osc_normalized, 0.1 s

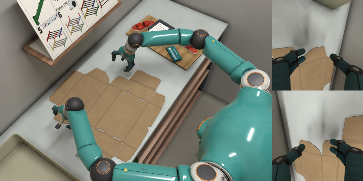R 714 -166 90, 38 5 -92, -92 -8 -38, 66, tips 0 -42 146, 12 41 147, -12 41 147. L 736 258 94, 48 5 -88, 87 4 48, 66, tips 0 42 146, 12 -41 146, -12 -41 146. Base. Camera 121 565 1195, 32 -47 -82, -83 -56 0

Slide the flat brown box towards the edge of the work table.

[0.000, 0.000, 0.000, 0.000, 0.000, 0.000, -0.06, 0.000, 0.000, 0.000, 0.000, 0.000, 0.000, 0.000, 0.000, 0.000, 0.011, 0.006, -0.010, -0.008, -0.003, 0.017, -0.04, 0.000, 0.000, 0.000, 0.000, 0.000, 0.000, 0.000, 0.000, 0.000, 0.000, 0.000, 0.000]
